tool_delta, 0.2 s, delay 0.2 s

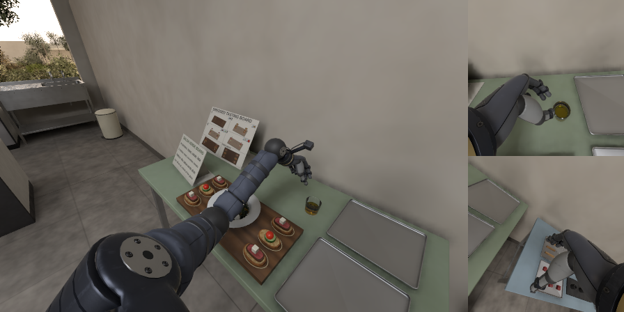R 514 306 -9, 0 100 0, 78 0 63, 96, tips 15 -12 123, 21 106 124, 4 106 125, -13 107 122, -28 104 102. L 289 451 586, 46 86 -24, -48 1 -88, 26, tips 15 -26 124, 24 -67 125, 6 -68 125, -10 -40 66, -22 -39 60. Base. Camera 619, 0 51 86, 100 0 0

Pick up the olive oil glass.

R500500500t500500500 L511490522498498502501t500500499i500500500m500500500r500500500l500500500 B500500500
